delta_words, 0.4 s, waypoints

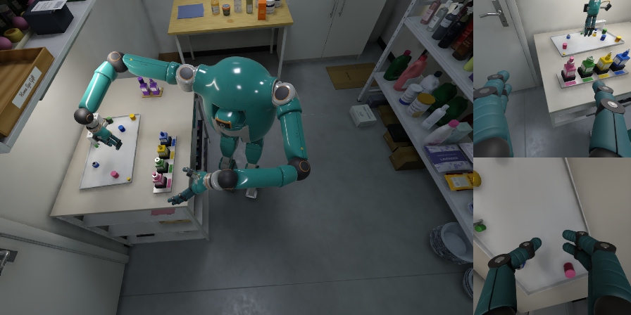R -700 932 665, 2 100 3, 96 -2 -27, 33, tips 0 -26 145, 12 24 146, -12 24 147. L -272 810 372, -87 47 14, 20 7 98, 126, tips 0 75 146, 12 -74 147, -12 -74 147. Base. Camera 1874, -4 85 52, 100 5 0

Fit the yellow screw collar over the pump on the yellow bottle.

R left 78 down 19 away 93 tipnear 1 cw 36 tipleft 1 open 1t500499499i500500501m500500500 L right 0 tipaway 0t500500500 B500500500
